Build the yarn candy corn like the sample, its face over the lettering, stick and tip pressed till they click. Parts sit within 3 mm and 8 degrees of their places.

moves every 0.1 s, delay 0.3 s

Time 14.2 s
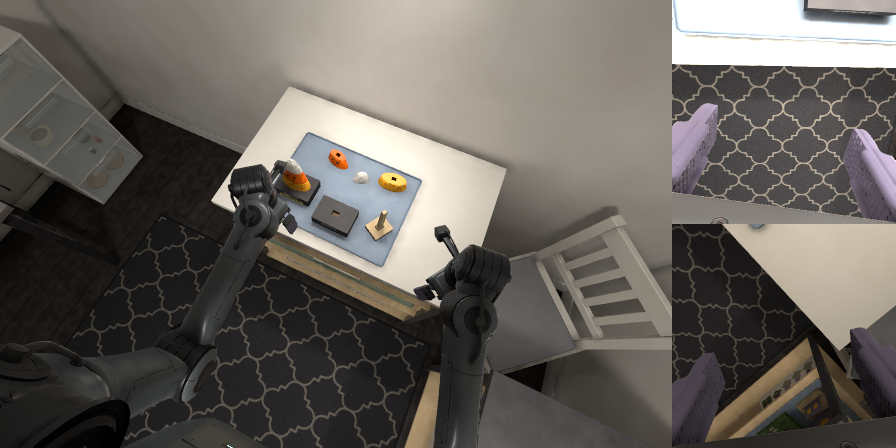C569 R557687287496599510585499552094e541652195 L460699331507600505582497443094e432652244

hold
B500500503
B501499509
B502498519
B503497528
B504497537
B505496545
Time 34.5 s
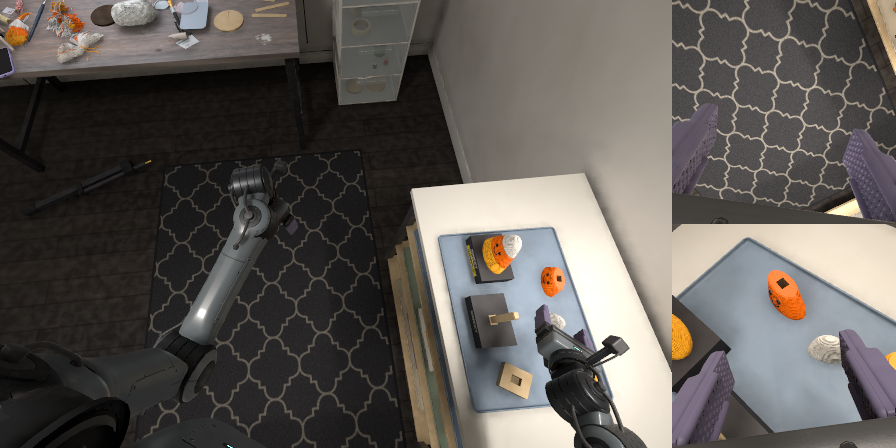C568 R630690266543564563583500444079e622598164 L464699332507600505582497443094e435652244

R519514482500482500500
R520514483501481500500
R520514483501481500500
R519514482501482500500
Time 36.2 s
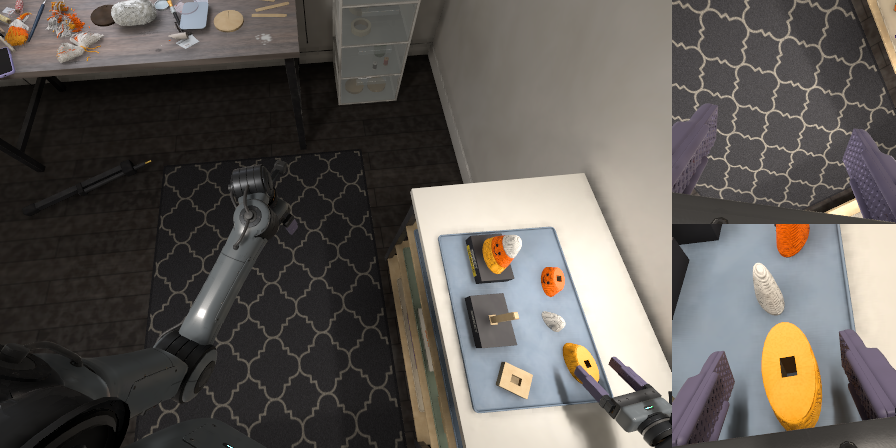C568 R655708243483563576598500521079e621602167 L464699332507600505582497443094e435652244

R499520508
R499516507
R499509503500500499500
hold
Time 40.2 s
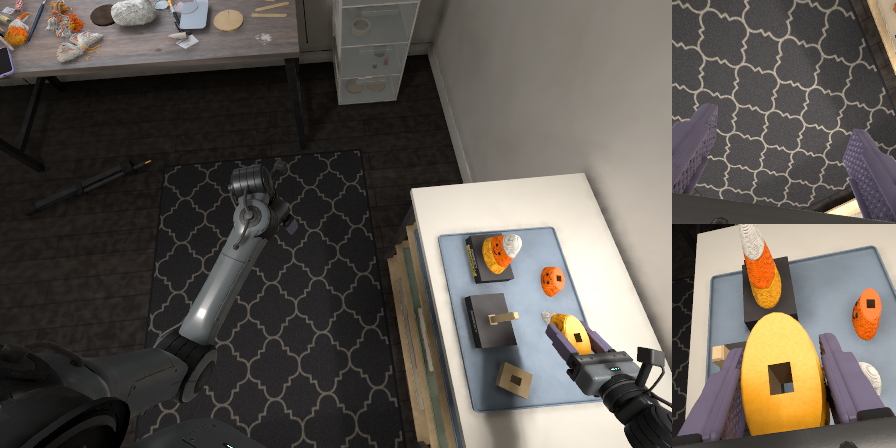C568 R620676263494564577600500508052e624579156 L464699332507600505582497443094e435652245

R480503514
R488506508
R494508504
R498509501
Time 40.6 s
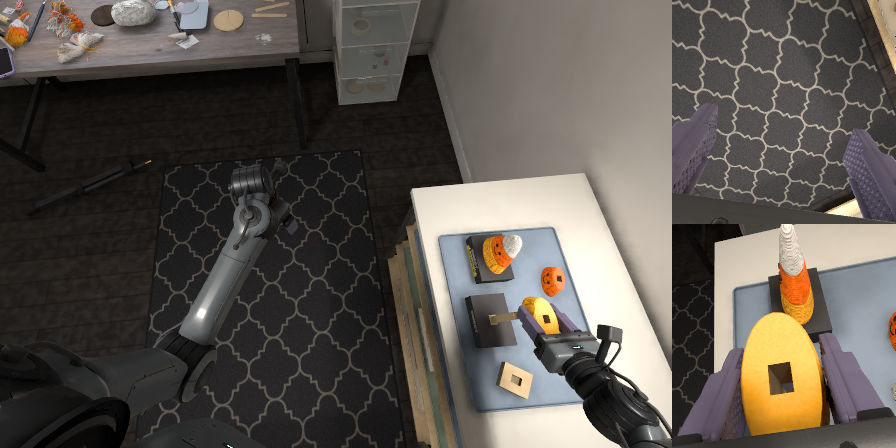C568 R606677272494563577600500508052e625586160 L463699332507600505582497443094e435652245

R499510500
R500510500
R500510500e500505505
R500509500e501502505
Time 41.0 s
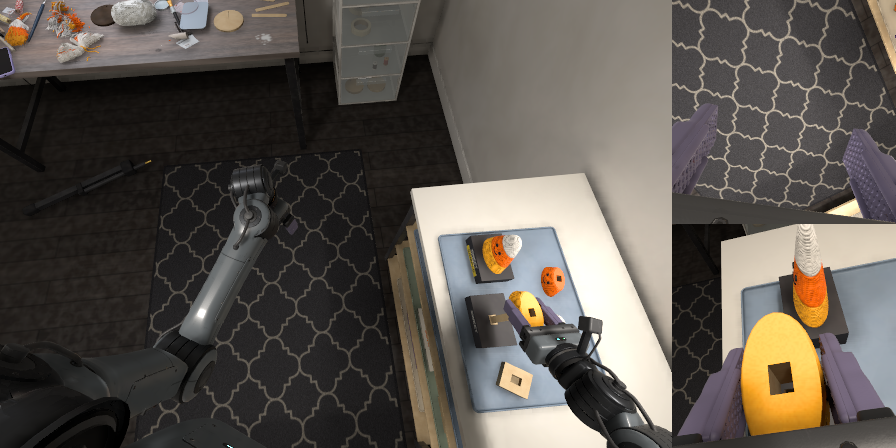C568 R603680275494563577600500508052e624590163 L464699332507600505582497443094e435652245

hold
R500501500
hold
hold
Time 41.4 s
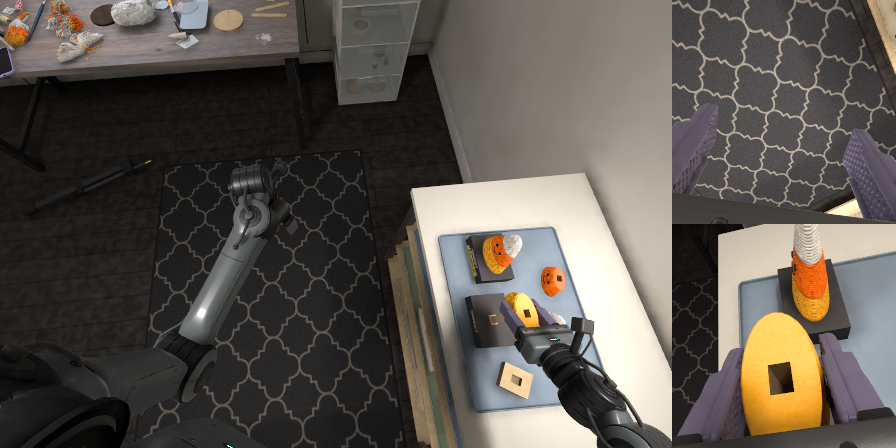C568 R603684275494563577600500508052e624592165 L464699332507600505582497443094e435652245

R500510500
R500521500
R500528500
R500531500
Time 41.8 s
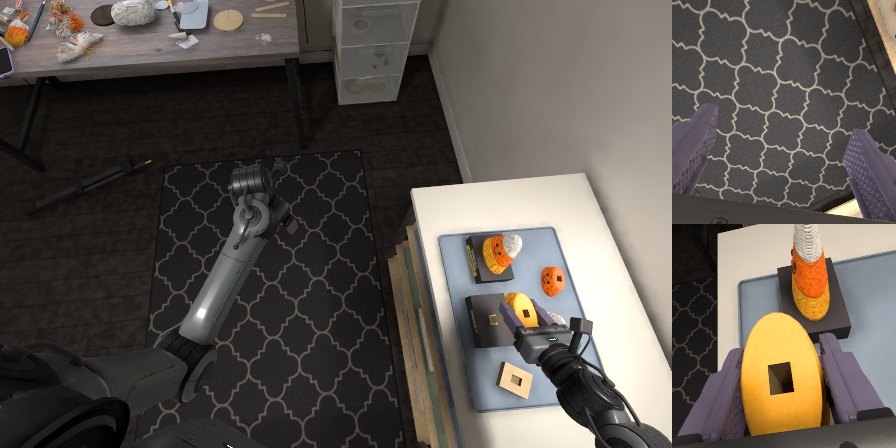C568 R603685275494563577600500508052e624592165 L464699332507600505582497443094e435652245

R500533499
R500532499
R500528500
R500523500
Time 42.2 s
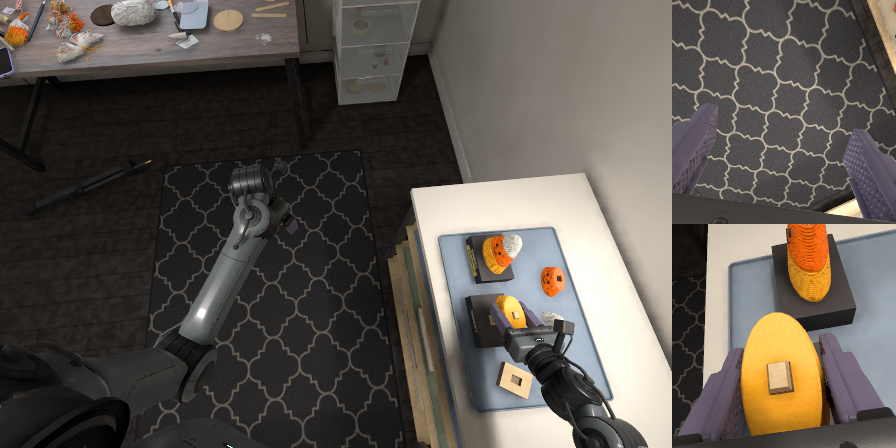C568 R603698275493563577600500508052e622599168 L464699332507600505582497443094e435652245

R500517500
R500511500
hold
R500501500
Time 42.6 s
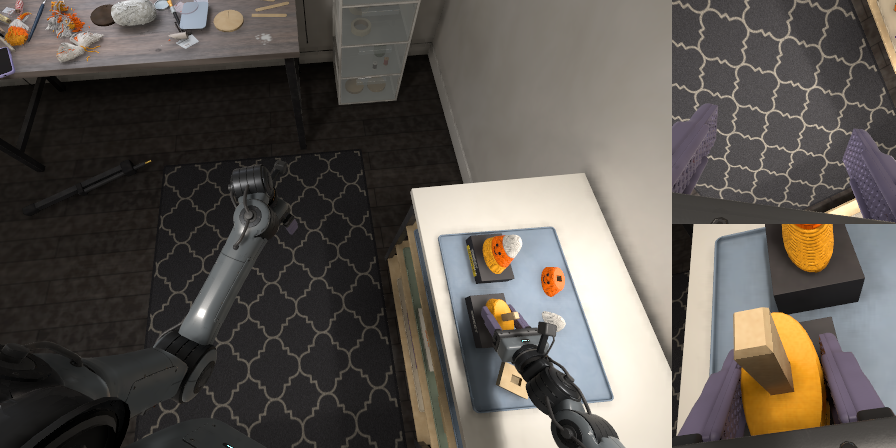C568 R603710275494563577600500508052e619608172 L464699332507600505582497443094e435652245

hold
hold
R500501500500500500518
hold
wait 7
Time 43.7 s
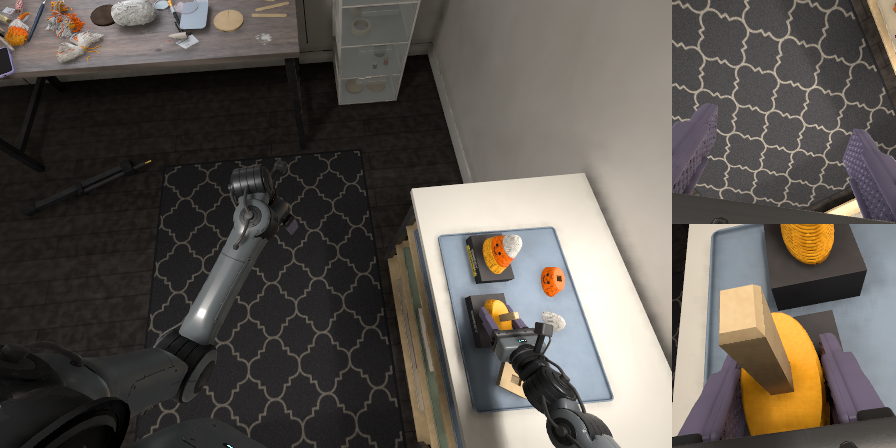C568 R603711275494563577600500508052e618609173 L464699332507600505582497443094e435652245

hold
R501495495
R501487485
R504479477
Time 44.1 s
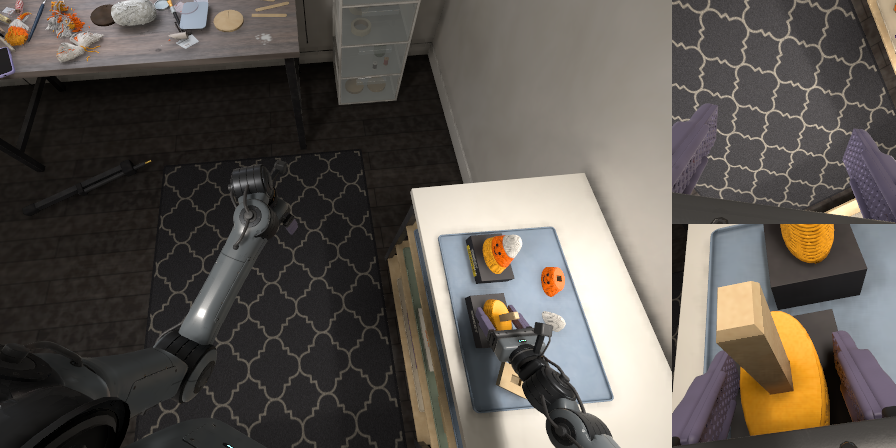C568 R603712275494563577600500508070e618610173 L464699332507600505582497443094e435652245

R508474472
R519473477500502500500
R534475487500504500500
R545481501501505500500
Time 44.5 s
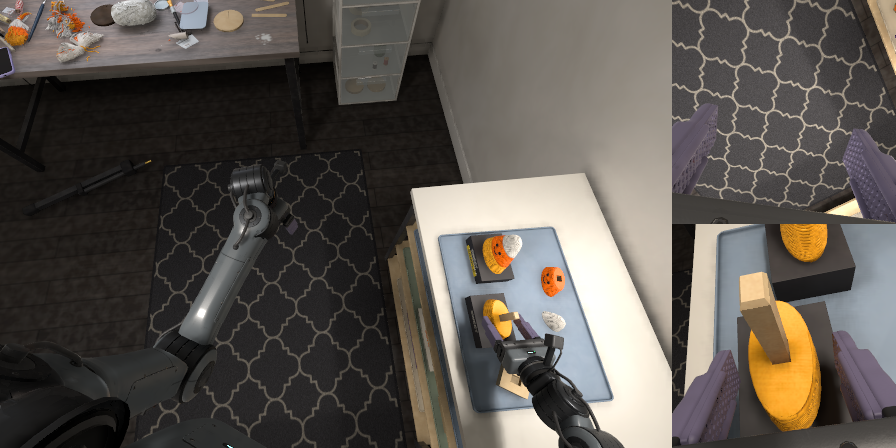C568 R604705267494563577600500508070e620604168 L464699332507600505582497443094e435652245

R548490514501505500500
R545501524500505500500
R541509531500506500500
R537513535500506500500
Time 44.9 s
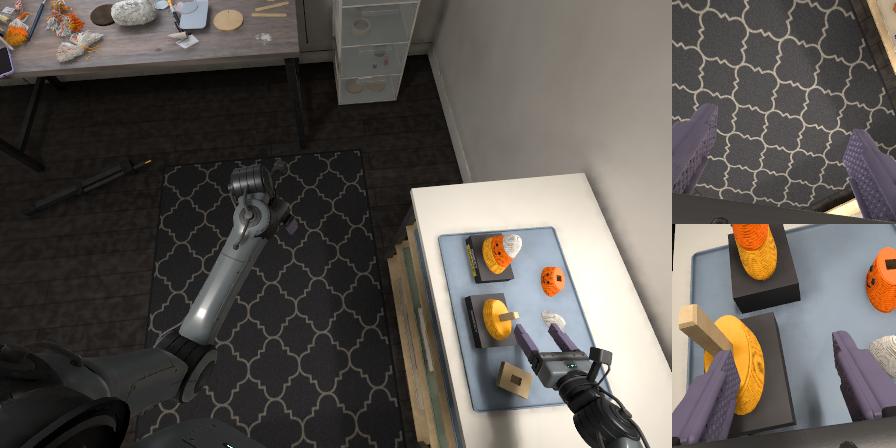C568 R620695264499563578600500502070e623593162 L464699332507600505582497443094e435652245

R533516537500506500500
R531517538500506500500
R529518537500505500500
R525516532500504499500
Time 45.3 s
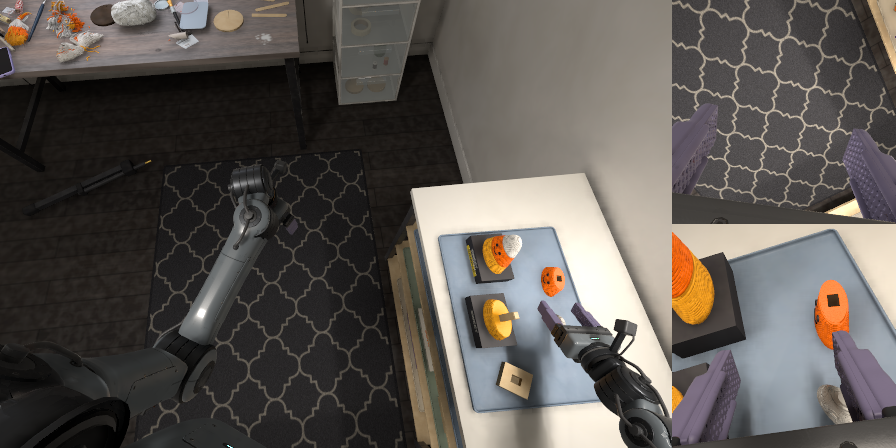C568 R638699278505562578600500493070e622600170 L464699332507600505582497443094e435652245

R518511523499503499500
R510507512499502500500
R505503504
hold
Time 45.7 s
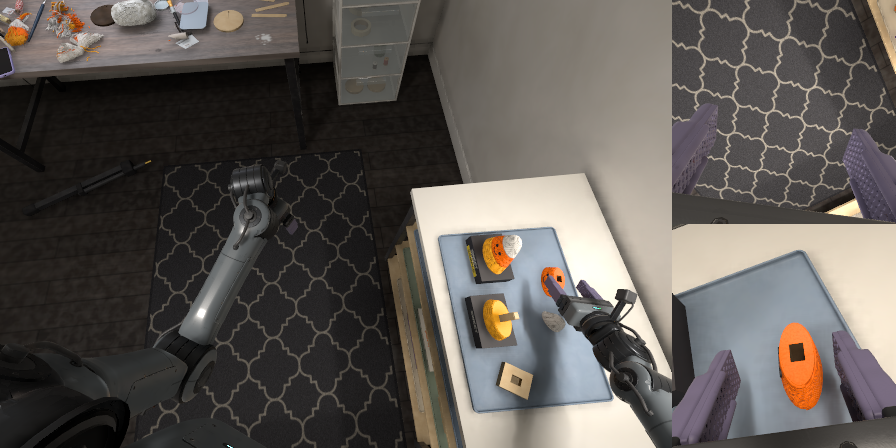C568 R649707293510562578599500487070e618611187 L463699332507600505582497443094e435652244

hold
R500510504500501499500
R501520508
R500524511500501500500
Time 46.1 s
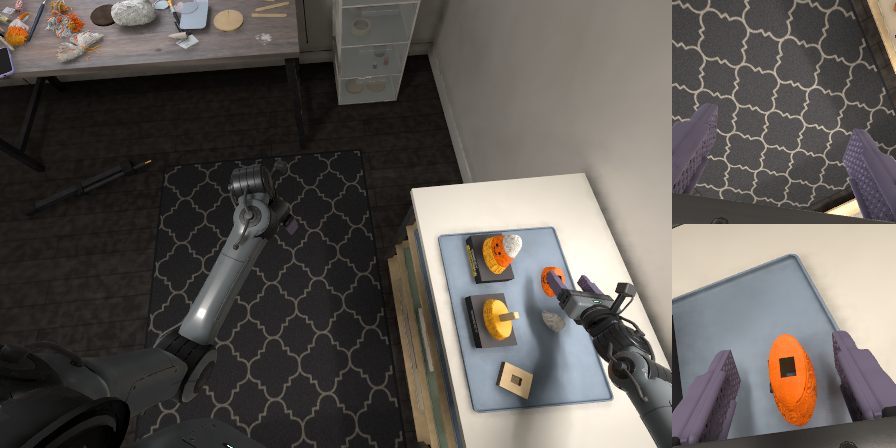C568 R651708295511563577599501485070e616613192 L464699332507600505582497443094e435652245

R502522511
R502519509
R501515506
R501508503
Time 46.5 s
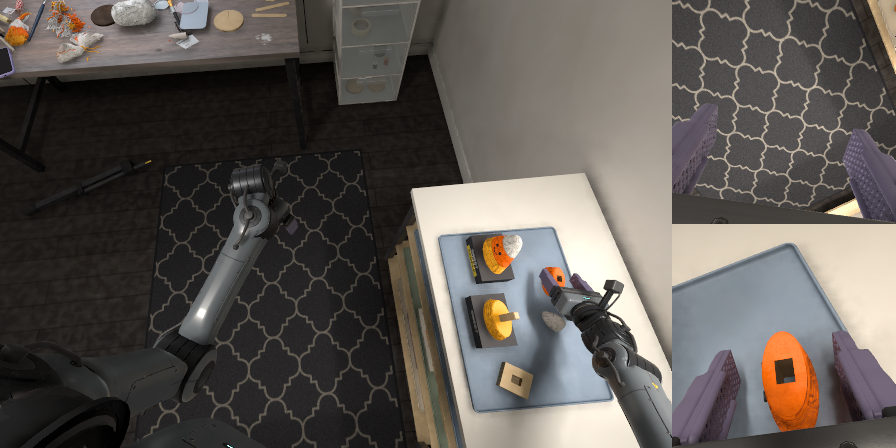C568 R652716299512563577599500484070e612618199 L463699332507600505582497443094e435652245

R501503501
hold
R500500500500501500460
R500499500500501500460
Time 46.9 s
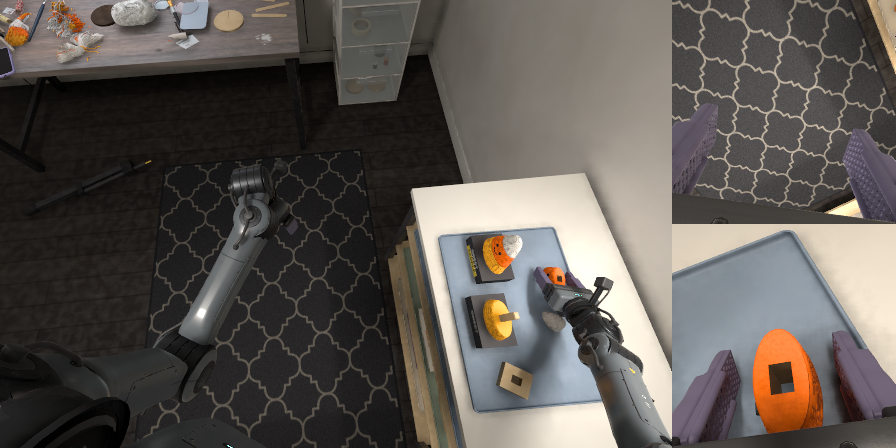C568 R652721301513563577599500484070e604623209 L463699332507600505582497443094e435652245

R500500500500500500460
R500500500
R499500500500500500460
R500500500500500500460
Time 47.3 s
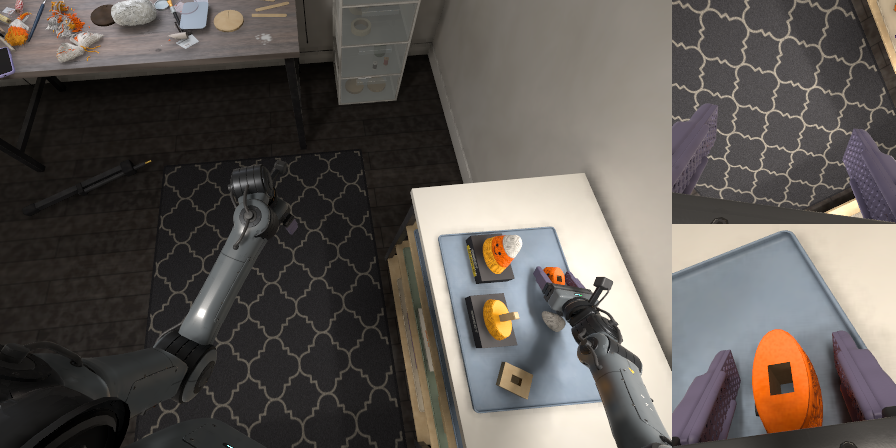C568 R652721301513563577599500483069e604624208 L464699332507600505582497443094e435652245

R501500500500500500490
R500500500500500500490
R500500500500500500490
hold
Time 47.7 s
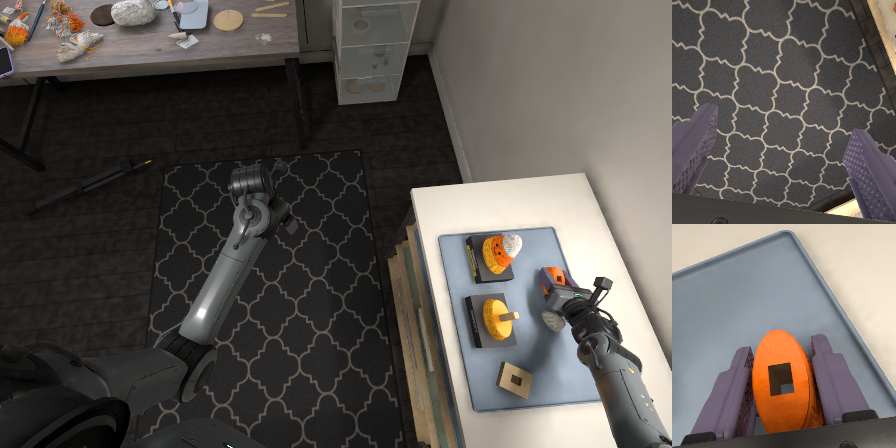C568 R652721301513563577599500483041e604624209 L464699332507600505582497443094e435652245

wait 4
R499487500
R497473497500499500500
R494464488500497500500
R486460482500495500500
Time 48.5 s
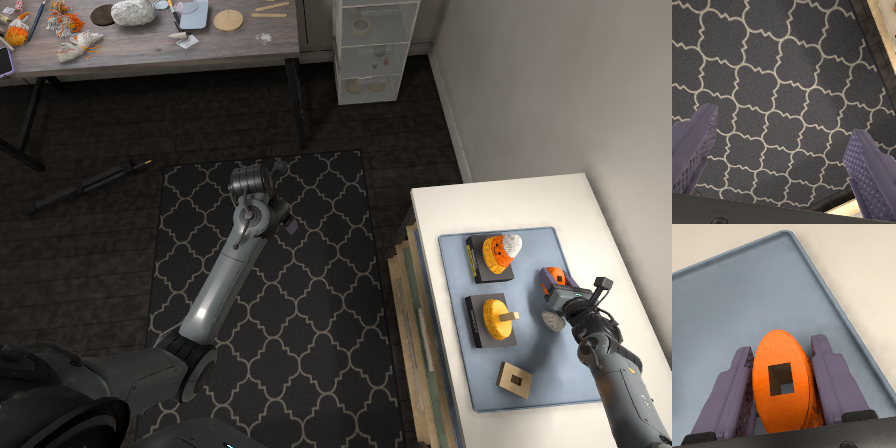C568 R652721301513563577599500483041e604624209 L463699332507600505582497443094e435652245

R479460476500493500500
R476461473500492501500e521463459
R476461472501492501500
R476461473501491500500
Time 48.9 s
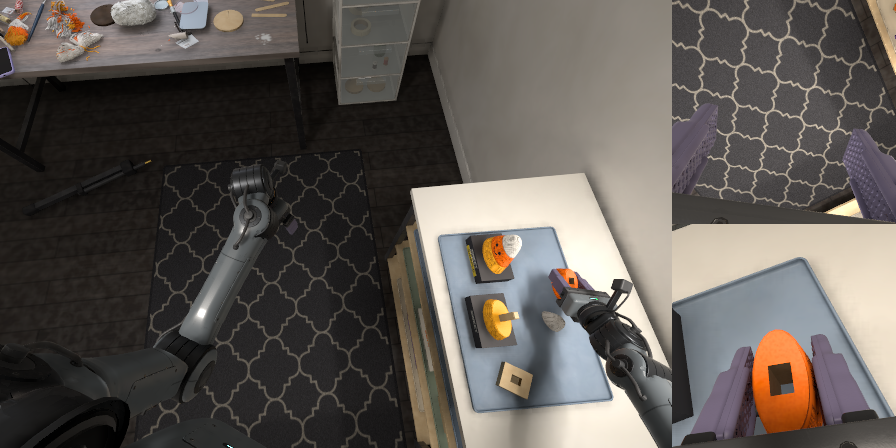C568 R648704296510563577599499488041e617612191 L464699332507600505582497443094e435652245

R476463473500491500500
R478465475500493501500
R483473481500494501500
R489482488500496500500
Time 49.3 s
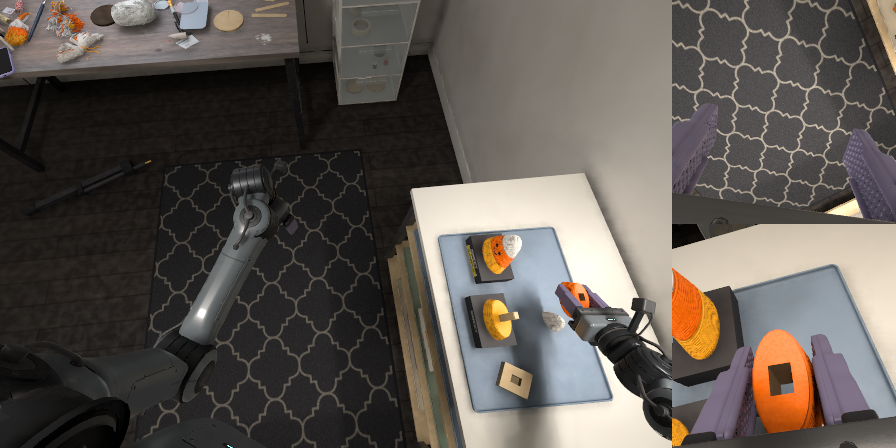C568 R637687283501563578600499500041e624596174 L464699332507600505582497443094e435652245

R494491495
R498498498500499500500
hold
hold
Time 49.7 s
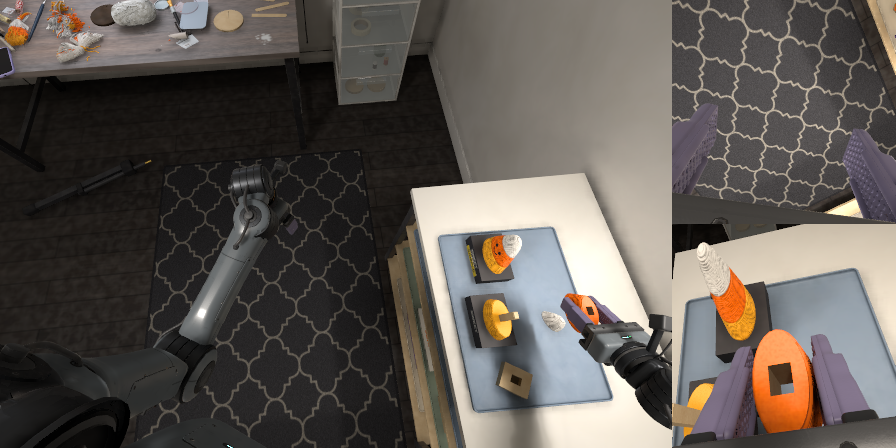C568 R631676275495563578600499507041e626585163 L464699332507600505582497443094e435652245

R488500500
R474500500
R465501500
R462500500500500501500
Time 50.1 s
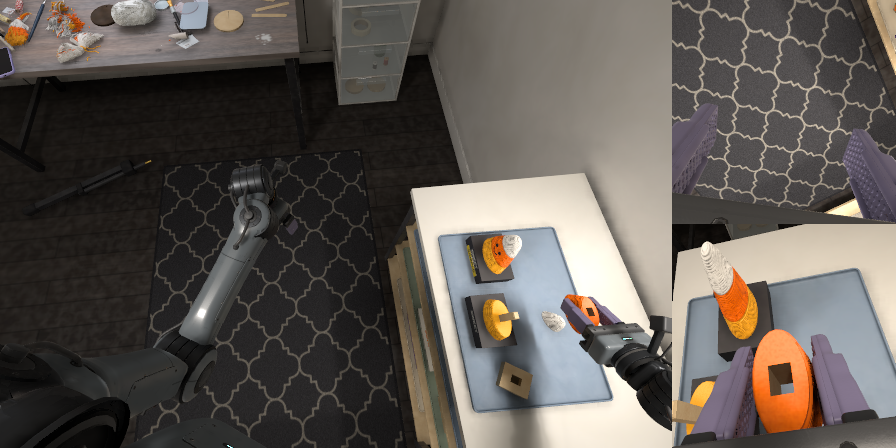C568 R630676275495563578600499507041e626584163 L464699332507600505582497443094e435652245

R461500500
R462501499
R471503500
R481506500
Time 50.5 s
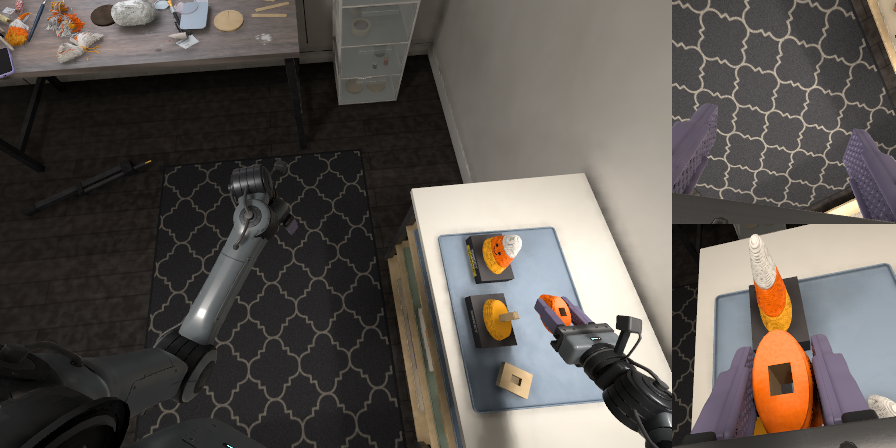C568 R615676275494563577600500507041e625585162 L464699332507600505582497443094e435652245

R491507500
R496509500
R499510500
R500510500
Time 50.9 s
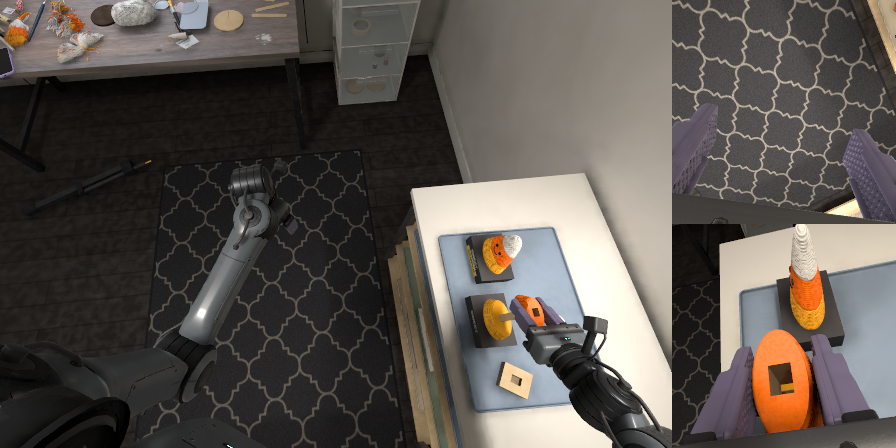C568 R603678275494563577600500508041e625588163 L464699332507600505582497443094e435652245

R500510500
R500509500
R500505500
hold
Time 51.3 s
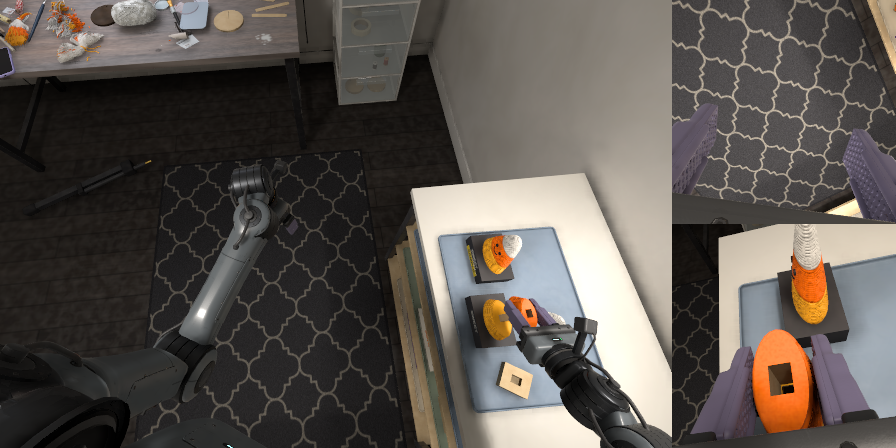C568 R603683275494563577600500508041e624591164 L464699332507600505582497443094e435652244

hold
R500513500
R500525500
R499530500
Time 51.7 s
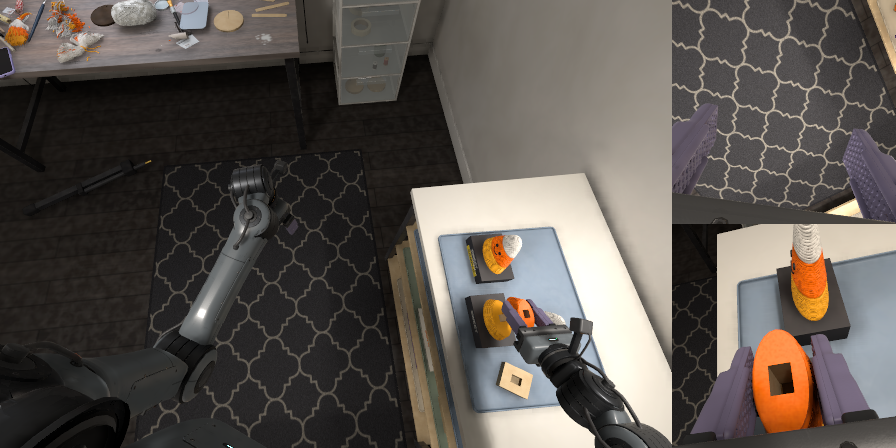C568 R603684275494563577600500508041e624592165 L464699332507600505582497443094e435652245

R500528500e496516511
R500522499
R500513500
R500507500
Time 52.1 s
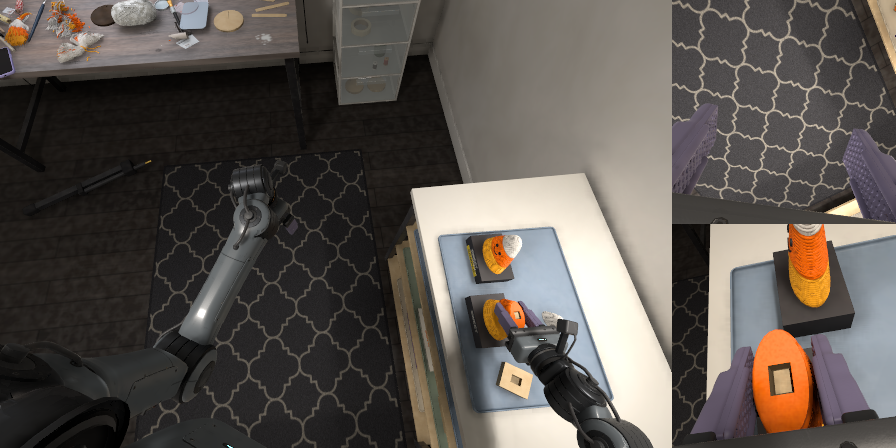C568 R603695275494563577600500508041e623598167 L464699332507600505582497443094e435652245

hold
hold
R500501499500500500518
hold
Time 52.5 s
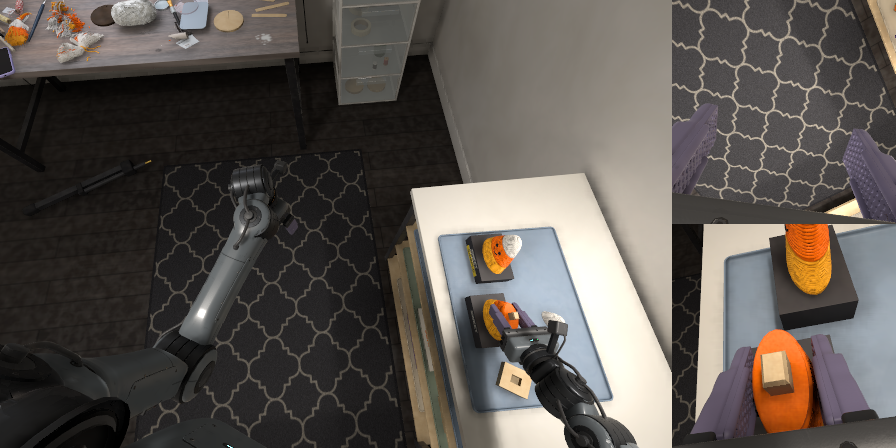C568 R603700275494563578600500508041e622602170 L464700332507600505582497443094e435652244

hold
hold
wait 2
R501495495
R502487486
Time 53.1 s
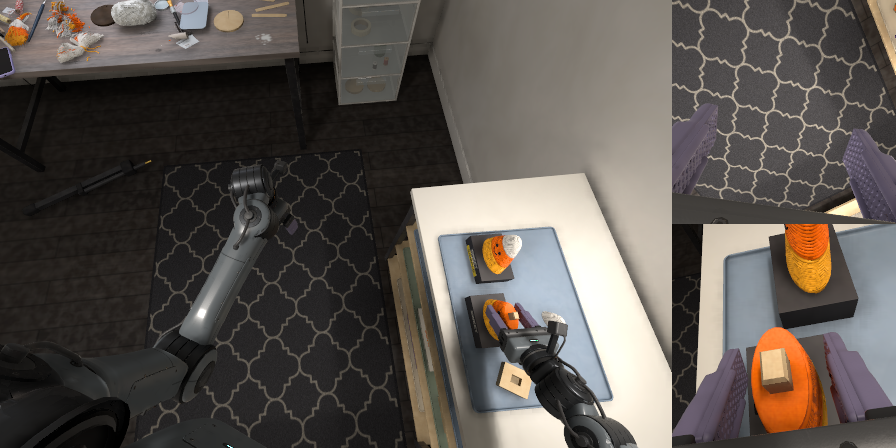C568 R603700275494563578600500508059e622602170 L464700332507600505582497443094e435652244

R504481476500499500500
R507477471500498500500
R518482473499495500500
R533493481497490500500
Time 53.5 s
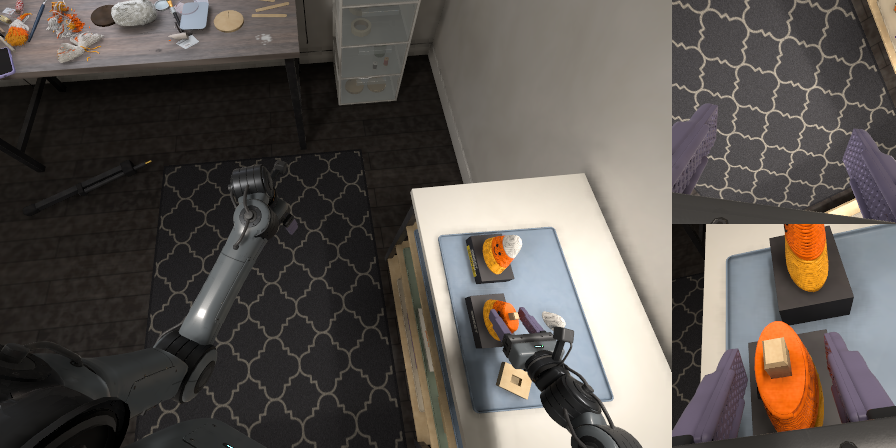C568 R603696271494563578600500508059e622599167 L464699332507600505582497443094e435652244

R543505491496486499497
R545515500496485499500
R544522507496485499500
R543524511496486499500
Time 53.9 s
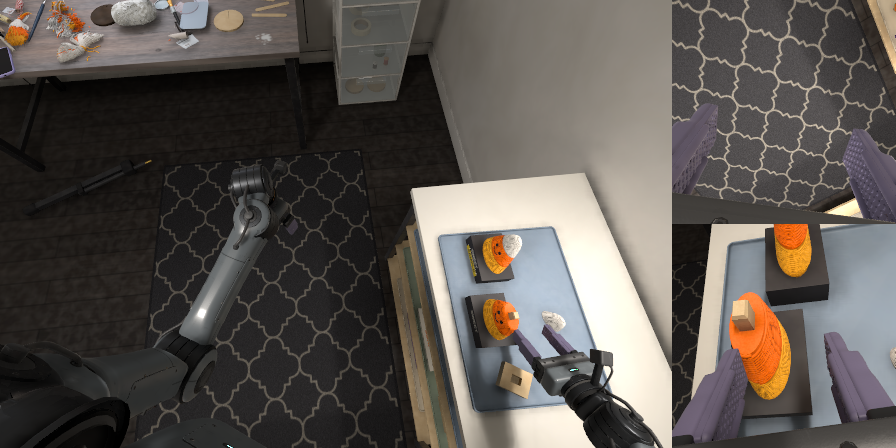C568 R614691260486565574598500519059e624587160 L464700332507600505582497443094e435652245

R541524513496486498500
R538525512496487498500
R532521511497489498500e495518554
R524514508497492498500
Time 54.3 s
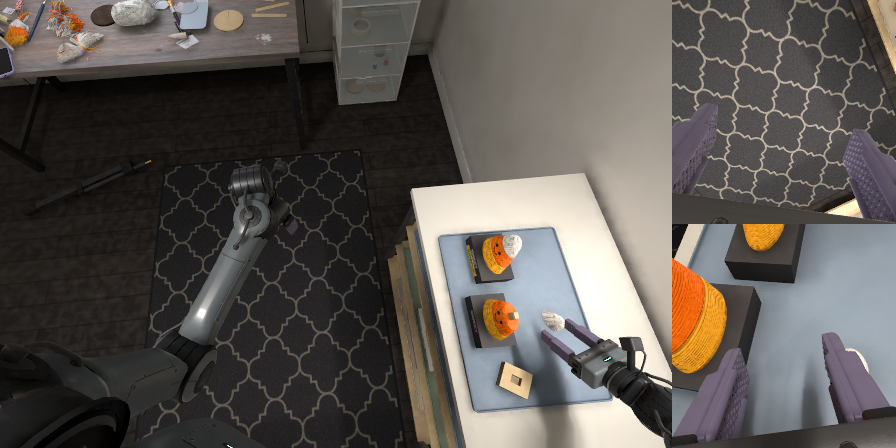C568 R633701264470569566591500541056e625594170 L464699332507600505582497443094e435652244

R516507504498496498500
R507504500
hold
R500501500500500500500
